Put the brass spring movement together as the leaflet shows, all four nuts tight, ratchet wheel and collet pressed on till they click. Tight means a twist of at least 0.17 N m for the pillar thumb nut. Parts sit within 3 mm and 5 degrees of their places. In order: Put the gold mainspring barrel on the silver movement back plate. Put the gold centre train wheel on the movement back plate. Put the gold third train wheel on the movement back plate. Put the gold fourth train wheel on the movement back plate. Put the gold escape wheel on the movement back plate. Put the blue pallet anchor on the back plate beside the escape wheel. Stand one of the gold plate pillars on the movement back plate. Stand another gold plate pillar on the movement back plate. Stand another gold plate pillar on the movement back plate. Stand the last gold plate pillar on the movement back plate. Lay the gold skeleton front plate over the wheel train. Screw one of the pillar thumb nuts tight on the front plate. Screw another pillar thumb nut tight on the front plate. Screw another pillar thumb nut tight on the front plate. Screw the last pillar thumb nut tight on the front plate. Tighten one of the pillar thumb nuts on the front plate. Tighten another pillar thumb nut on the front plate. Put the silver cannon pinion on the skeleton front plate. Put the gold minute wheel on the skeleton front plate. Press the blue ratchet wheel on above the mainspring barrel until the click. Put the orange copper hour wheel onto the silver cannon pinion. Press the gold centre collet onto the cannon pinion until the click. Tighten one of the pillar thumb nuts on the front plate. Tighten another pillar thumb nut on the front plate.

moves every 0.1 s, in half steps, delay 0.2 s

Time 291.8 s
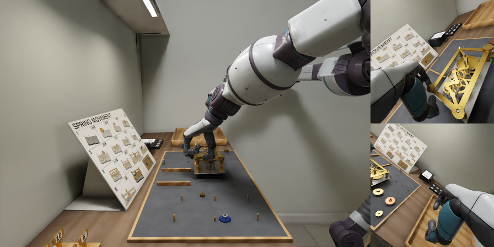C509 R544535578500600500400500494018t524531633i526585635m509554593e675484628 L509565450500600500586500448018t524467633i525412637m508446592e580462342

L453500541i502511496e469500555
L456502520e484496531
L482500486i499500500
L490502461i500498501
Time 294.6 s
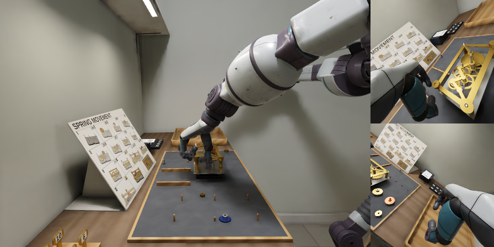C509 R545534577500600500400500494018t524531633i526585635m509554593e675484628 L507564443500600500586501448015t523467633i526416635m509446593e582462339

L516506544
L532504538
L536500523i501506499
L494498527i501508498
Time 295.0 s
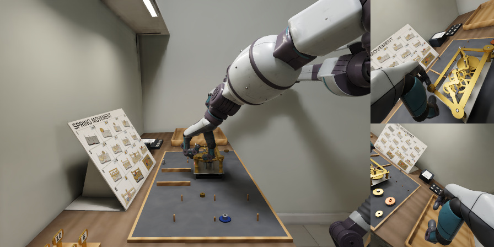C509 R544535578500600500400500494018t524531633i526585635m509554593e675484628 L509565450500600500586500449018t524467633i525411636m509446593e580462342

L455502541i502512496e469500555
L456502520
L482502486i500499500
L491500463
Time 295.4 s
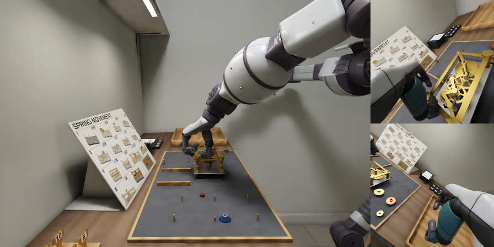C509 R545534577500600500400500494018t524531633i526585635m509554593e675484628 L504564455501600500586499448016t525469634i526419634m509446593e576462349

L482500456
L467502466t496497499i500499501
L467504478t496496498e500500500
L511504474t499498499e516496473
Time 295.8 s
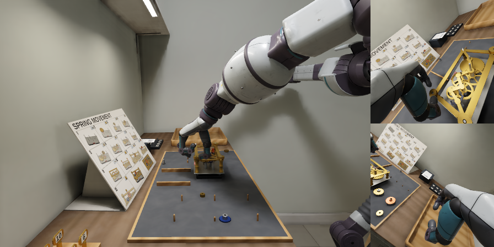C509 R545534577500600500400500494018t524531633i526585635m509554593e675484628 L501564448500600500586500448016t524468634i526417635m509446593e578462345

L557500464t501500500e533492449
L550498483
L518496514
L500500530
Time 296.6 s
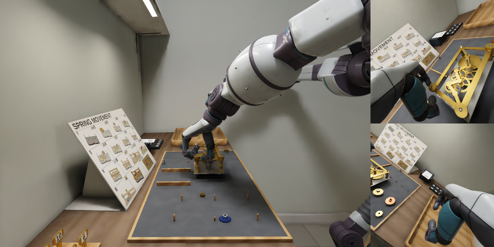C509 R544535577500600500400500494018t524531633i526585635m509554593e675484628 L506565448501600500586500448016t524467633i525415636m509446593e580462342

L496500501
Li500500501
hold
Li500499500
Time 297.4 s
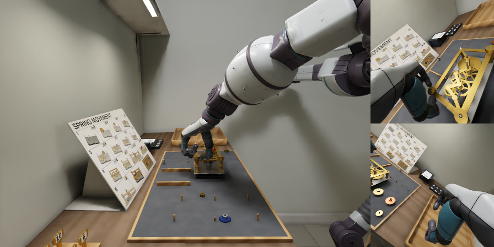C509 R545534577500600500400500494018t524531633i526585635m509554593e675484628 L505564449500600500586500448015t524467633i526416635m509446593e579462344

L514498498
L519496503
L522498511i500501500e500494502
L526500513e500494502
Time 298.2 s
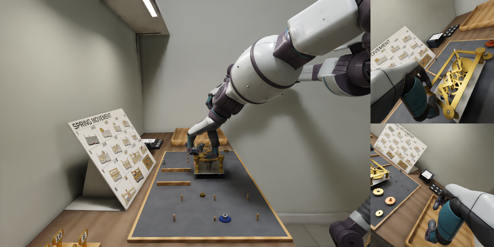C509 R545534577500600500400500494018t524531633i526585635m509554593e675484628 L510564453500600500586500448016t524467633i526417635m509446593e578461345

L482502484i500499500e503502494
L490498461e513500476
L484504456t496498499e511504478
L466502462t493499500e507498489
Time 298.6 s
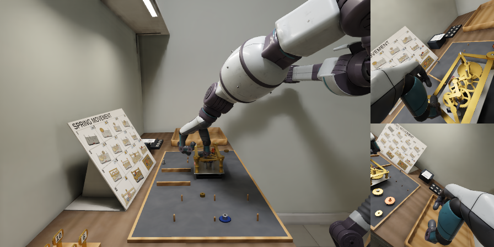C509 R545535578500600500400500494018t524531633i526585635m509554593e675484628 L504564453501600500586499448016t530468633i526417635m509446593e577462347

L464506471t492497498
L506506469t494496498
L554502466t498498499
L551496487t501500500
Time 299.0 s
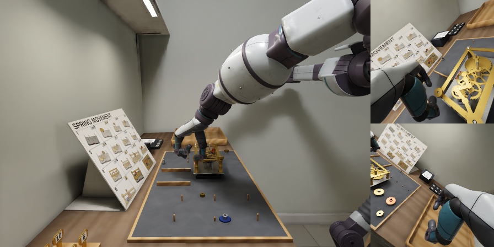C509 R544535577500600500400500494018t524531633i526585635m509554593e675484628 L500564446501600500586499448016t523467633i526417635m509446593e579462343

L520496515e495498509
L507502535e484494529
L516506544
L531504536i501505499
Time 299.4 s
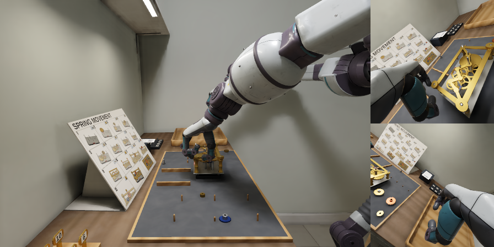C509 R545534576500600500400500494018t524531633i526585635m509554593e675484628 L507563446500600501586501449017t523467633i525413636m509446593e581461341

L533502522
L489500526i500505499
L446500536e471498553
L452502517i500499500
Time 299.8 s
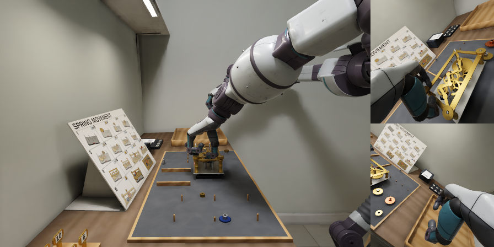C509 R545534577500600500400500494018t524531633i526585635m509554593e675484628 L510564453500600500586500448015t524467633i526417635m509446593e578462345

L480502485
L493504463
L484504456
L468506462t494499500
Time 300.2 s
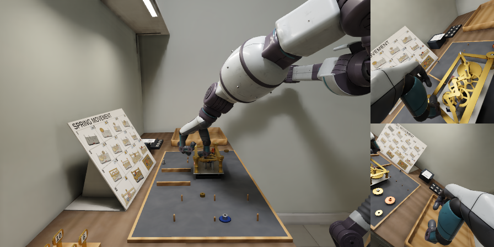C509 R545535578500600500400500494018t524531633i526585635m509554593e675483628 L504563454501600500586500448016t529468633i526416635m509446593e577462347

L464508473t493497499e503498495
L506506471t495497499e516496473
L554502466t499499500e531496449
L548492485t501500500e520496469
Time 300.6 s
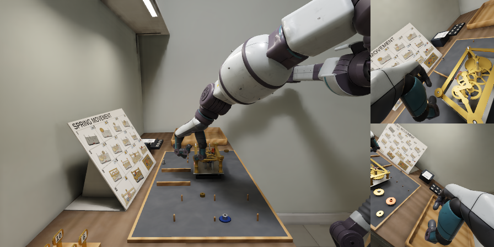C509 R544535577500600500400500494018t524531633i526585635m509554593e675484628 L501565446501600500586499448015t523467633i526416635m509446593e579462343

L522498515e495498509
L507504535
L516506544
L531504534i501505499
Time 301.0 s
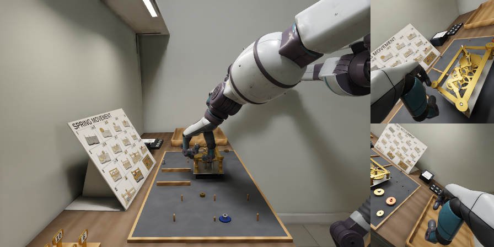C509 R545534576500600500400500494018t524531633i526585635m509554593e675484628 L507563446500600501586501449017t523467633i525412636m509446593e581461341

L533502522i501506499
L489500526
L444500536t501500500e471500553
L450502517i500499500e482498533
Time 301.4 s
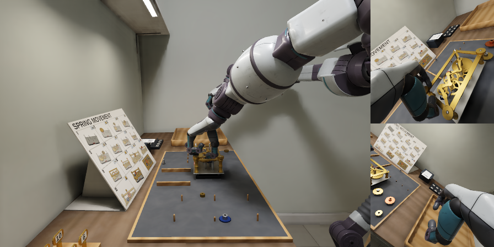C509 R545534577500600500400500494018t524531633i526585635m509554593e675484628 L510564453500600500586500448015t523467633i526418635m509446593e578462345

L484504486e505498491
L505498465e516496471
L513502460t496499500e516498471
L506502473i500499500
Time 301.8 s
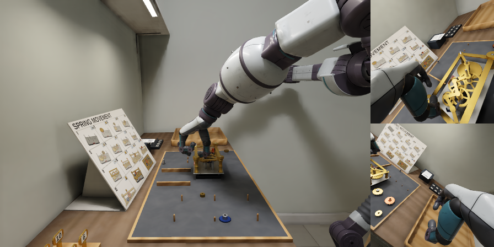C509 R545535578500600500400500494018t524531633i526585635m509554593e675484628 L504564453500600500586500448016t528468633i526417635m509446593e577461347

hold
L500504502
Lt501500500
hold
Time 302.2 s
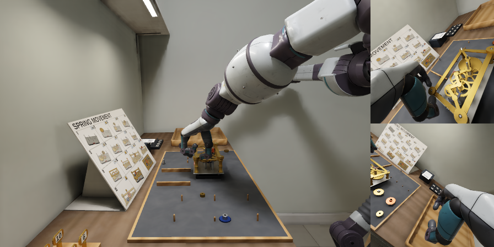C509 R544534577500600500400500494018t524531633i526585635m509554593e675484628 L505564450500600500586500448016t523467633i526416635m509446593e579461344

hold
hold
hold
L498504500t500498500i500502500
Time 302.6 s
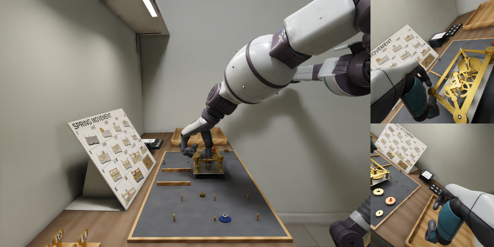C509 R545534577500600500400500494018t524531633i526585635m509554593e675484628 L505564449500600500586500448016t524467633i526416635m509446593e579461344

L498508498t500495500i500505500
hold
Li501505500
Li500500501
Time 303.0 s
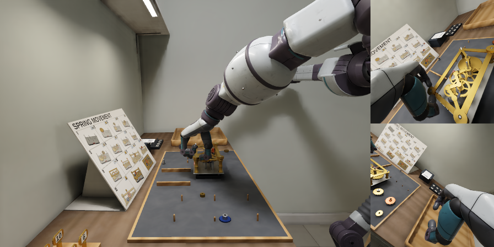C509 R545534577500600500400500494018t524531633i526585635m509554593e675484628 L505565449500600500586500448010t524464633i526420635m509446593e578462344

Lt500500498i501504498
Lt501491495i502511494m500500497
Lt502483492i504518490m500501496
L500500500t502482492i503519490
Lt502481492i503519491m500500496
Li503519491m500500496
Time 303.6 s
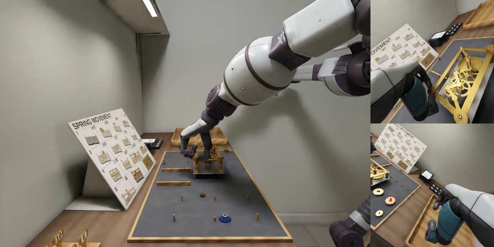C509 R544535577500600500400500494018t524531633i526585635m509554593e675484628 L505565449500600500586500448006t524461632i528423634m509446589e578462344

Lm500500496
L500500500500504500500m500500496
L500500500500522500500
L500502502500542500500m500500496e501478508
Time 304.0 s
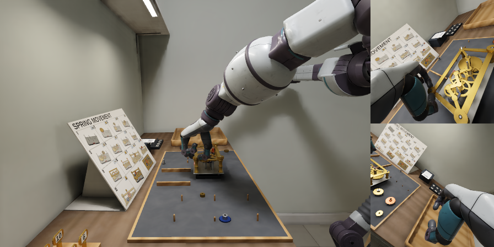C509 R544534577500600500400500494018t524531633i526585635m509554593e675484628 L505565449500600500585500448005t524461632i529423635m509446585e578462344

L500500502500548500500
L498500502500546502500e502532484
L498500500502536500500t504482492m500499498
L500500498502518500500
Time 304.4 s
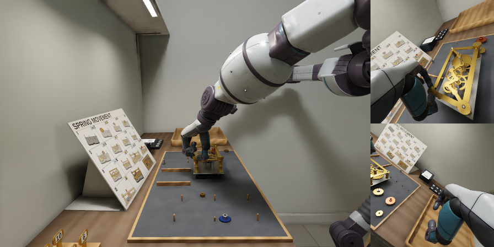C509 R544534577500600500400500494018t524531633i526585635m509554593e675484628 L505565450500600499567499426005t523460632i529423635m509446581e579462344

hold
hold
L500500502500522500500e502552484
L500502502500542500500e501600476
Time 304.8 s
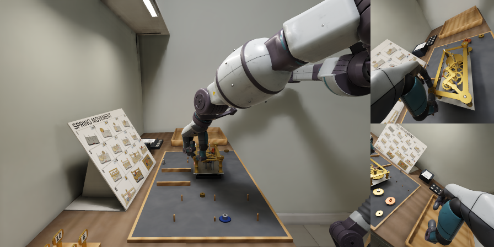C509 R544534577500600500400500494018t524531633i526585635m509554593e675484628 L504565450500600500558500418006t524461632i529423635m509445579e579466342

L500502502502550500500e500608484
L500502502502542500500e497586496
L500500500500524500500
hold
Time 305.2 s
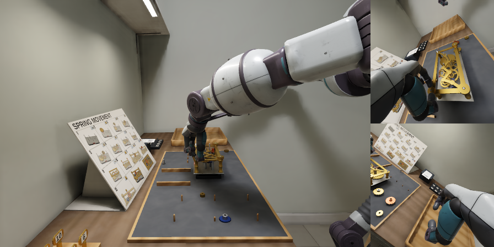C509 R544534577500600500400500494018t524531633i526585635m509554593e675484628 L504565450500600500532500405006t525461632i529423635m509445579e579485339

hold
hold
L502502502500532498500e496556513
L503502504500564500500e487596534
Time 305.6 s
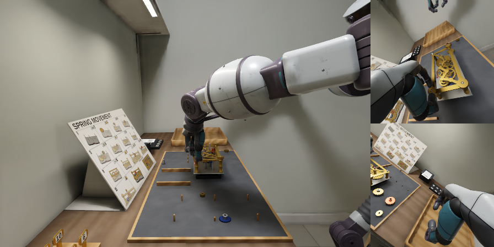C509 R545534577500600500400500494018t524531633i526585635m509554593e675484628 L504565450500600500526500403006t525461632i529423635m509445579e579487339

L502502502502558500500t504482491i502520489m500499499
L502502502500528498500
hold
hold
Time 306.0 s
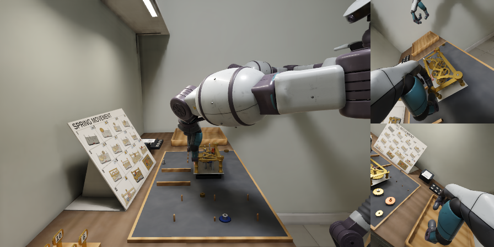C509 R544535577500600500400500494018t524531633i526585635m509554593e675484628 L504565451500600501492501400006t526461632i529423635m509445579e576500345

L504502499500502500500
L504502499500516500500
L504502499500528500500
L504502499500522500500
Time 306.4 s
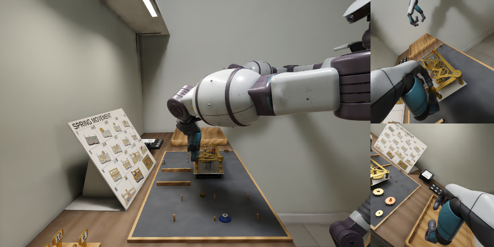C509 R544534577500600500400500494018t524531633i526585635m509554593e675484628 L504565451500600501490501401006t527460632i530423635m509444578e576500347

hold
L504500499498502500500
hold
L504502499498504500500
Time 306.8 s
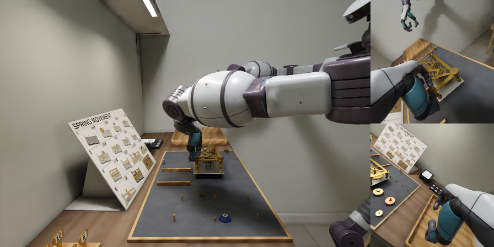C509 R544535577500600500400500494018t524531633i526585635m509554593e675484628 L504565451500600501478501403006t527461632i530423635m509444578e574501349

L504502499500516500500
L504502499500528500500
L504502499498522500500
hold
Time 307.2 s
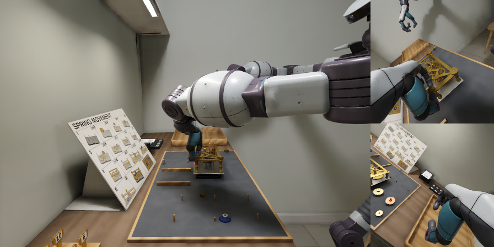C509 R544534577500600500400500494018t524531633i526585635m509554593e675484628 L504565451500600501471501404006t527461632i530423635m509444578e573502352

hold
L504502497500516500500
L504502499500530500500e488498528
L504502499500522500500
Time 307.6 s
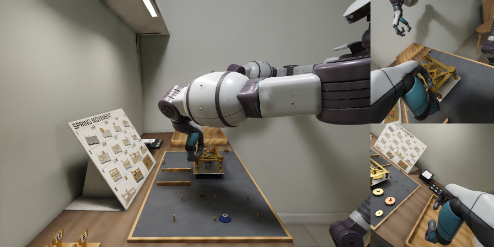C509 R544534577500600500400500494018t524531633i526585635m509554593e675484628 L504565451500600500463500407006t528461632i530423635m509444578e572503354

L504502497498508500500
hold
hold
L504502497500518500500
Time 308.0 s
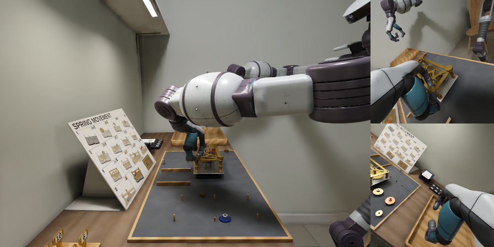C509 R544535577500600500400500494018t524531633i526585635m509554593e675484628 L504565451500600501452501412007t528461632i529423635m509444578e571502357

L504502497500530500500t500482493i501520488
L502502498498522500500
hold
L498502500498502500500
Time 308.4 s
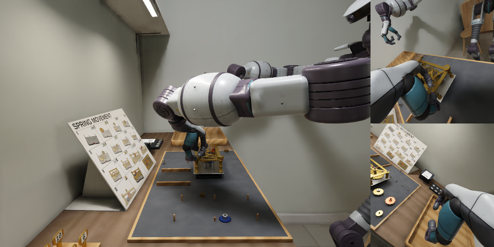C509 R545534577500600500400500494018t524531633i526585635m509554593e675484628 L505565451500600501441501419006t528461632i530424635m509444578e570503361

hold
L496502501500506500500
L498502500500538500500e482494545
L498502502498568500500
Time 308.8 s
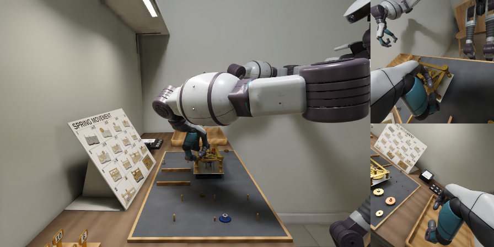C509 R545534577500600500400500494018t524531633i526585635m509554593e675484628 L505565451500600501439500420006t527460632i531424634m509444578e569503362

L497502505498552500500
L495500509498520498500t499484492i499517491
hold
L495500507
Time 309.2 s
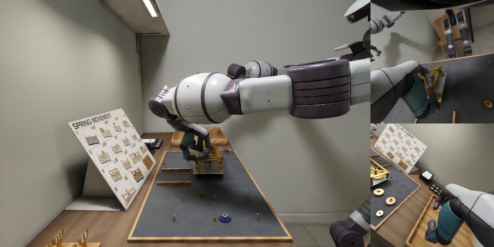C509 R545534577500600500400500494018t524531633i526585635m509554593e675484628 L506565450500600501417501445003t529459632i531426634m509444578e566502371

hold
L495500509498500500500t498489495i502512494
Lt499496498i501504498
Lt500501500i500500501
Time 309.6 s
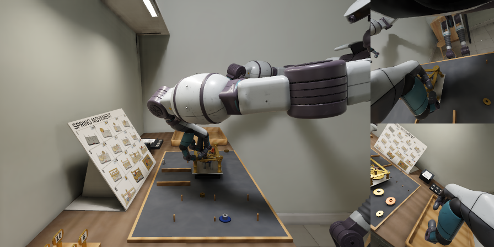C509 R545534577500600500400500494018t524531633i526585635m509554593e675484628 L505565450500600501416501445002t529458631i527427634m509444578e566502371

Li500499500
L497500506
Lt499500499i500499499
Lt498502500i499498499
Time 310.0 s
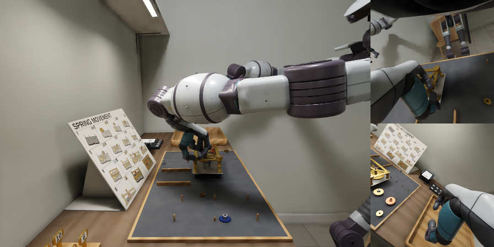C509 R545534577500600500400500494018t524531633i526585635m509554593e675484628 L505565451500600501416501446005t530460632i527425634m509444578e566502372

Lt497507502i499493500m500501504
Lt494508503i498492501m500502508
Lt494507502i499493501m500501511
Li500498501m500501509
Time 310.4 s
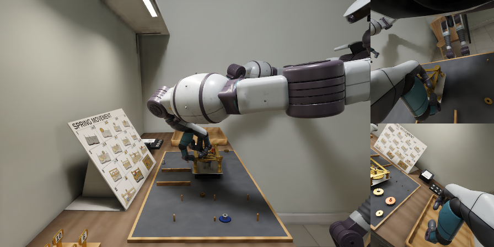C509 R545534577500600500400500494018t524531633i526585635m509554593e675484628 L505565451500600501416501446014t527466633i526419634m509446582e566502372

Lt499499499m500499506
Lm500499504
Lt501497500
hold
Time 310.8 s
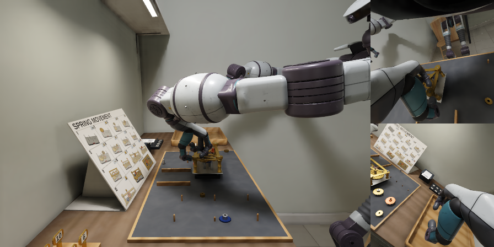C509 R545534577500600500400500494018t524531633i526585635m509554593e675484628 L505565451500600500416500445017t524468633i526416635m509445592e566502372

Lt500499500i500501500
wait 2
L496502503t500496500i499500500
L495502505i500500499
L495502505i500499500
L499500504t500502500i500501500
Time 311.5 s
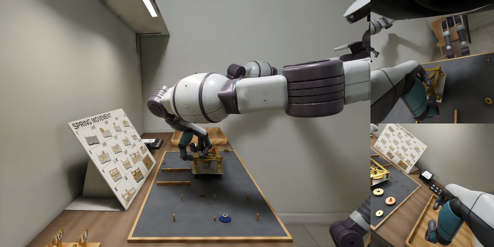C509 R545534577500600500400500494018t524531633i526585635m509554593e675484628 L505565452500600500416500445014t524465633i525417635m509445593e565502373

Lt500498498i501506498m500500499
Lt501490495i502513495m500501496
Lt502482492i503518492
Lt502482492i503515493m500500496
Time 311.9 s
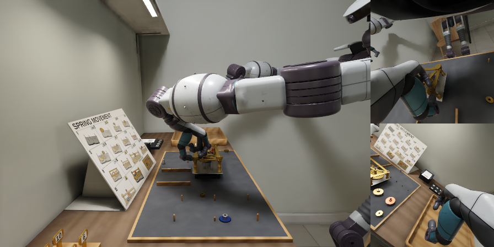C509 R544534577500600500400500494018t524531633i526585635m509554593e675484628 L504565452500600500416500445011t524464633i526420634m509445592e565502374

Lt502481492i503516493m500500496
Lt502481492i503516493m500500496
Lm500500496
Lt502481491i503517492m500500496
